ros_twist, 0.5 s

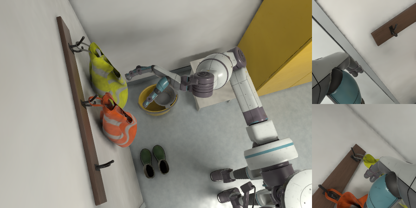R 572 -569 1695, 96 25 -14, 25 -97 -2, 114, tips 21 -9 153, 30 126 155, 6 125 155. L 504 -70 1819, 0 0 -100, -100 0 0, 119, tips 21 14 152, 30 -130 154, 6 -130 154. Camera 581 -221 2662, -6 -27 -96, -96 28 -2

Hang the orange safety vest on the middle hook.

finished: true
